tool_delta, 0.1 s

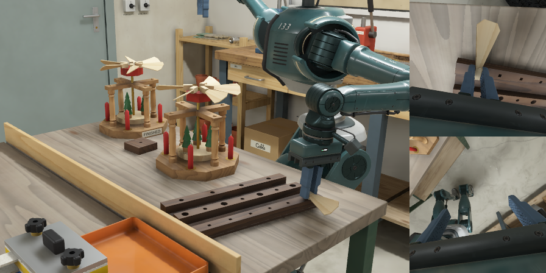R -7 140 1840, 0 100 0, -17 0 99, 110. L 231 458 987, -8 100 -1, -86 -8 -51, 12. Base. Camera 500, 0 32 95, 100 -1 0

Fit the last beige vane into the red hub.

R500500500 L494503475500500504488 B500500500
